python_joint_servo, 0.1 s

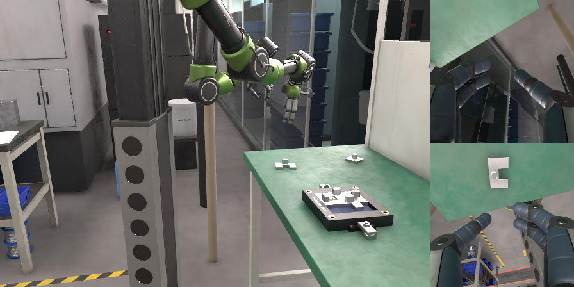R joints -59 39 54 31 -72 140, 350 348 209, -18 -10 -98, 15 -99 8, 29, tips 0 -23 145, 12 23 147, -12 22 146. L joints 45 -15 134 -45 -108 -77, 241 509 272, 20 34 -92, -93 37 -6, 32, tips 0 25 146, 12 -24 146, -12 -24 147. Torso joints 841. Base. Camera 310 -1100 549, -17 94 -29, 99 17 -2
right.servo_j([-1.022, 0.684, 0.934, 0.539, -1.250, 2.438])
right.gripper.move(0.029)
right.move_thumb(0.000, -0.023, 0.145)
right.move_index(0.012, 0.023, 0.147)
right.move_middle(-0.012, 0.022, 0.146)
left.servo_j([0.793, -0.266, 2.341, -0.778, -1.890, -1.343])
left.gripper.move(0.032)
left.move_thumb(0.000, 0.025, 0.146)
left.move_index(0.012, -0.024, 0.146)
left.move_middle(-0.012, -0.024, 0.147)
torso.move(0.841)
base.move(0.000, 0.000, 0.000)

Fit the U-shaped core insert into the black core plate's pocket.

right.servo_j([-1.030, 0.694, 0.915, 0.513, -1.202, 2.494])
right.gripper.move(0.028)
right.move_thumb(0.000, -0.022, 0.145)
left.servo_j([0.791, -0.266, 2.340, -0.779, -1.891, -1.342])
left.move_thumb(0.000, 0.026, 0.146)
